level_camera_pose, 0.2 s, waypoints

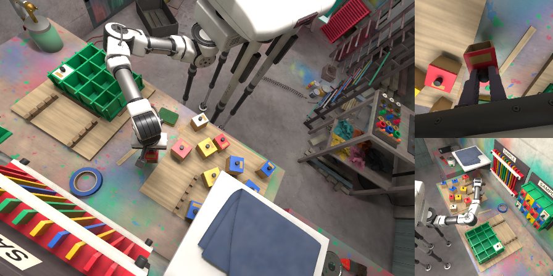R -55 714 220, 0 100 2, -100 0 -4, 16. Base. Camera 1753, 21 91 36, 97 -22 0
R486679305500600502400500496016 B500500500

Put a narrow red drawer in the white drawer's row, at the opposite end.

R476676315500600504400500507000 B499500500
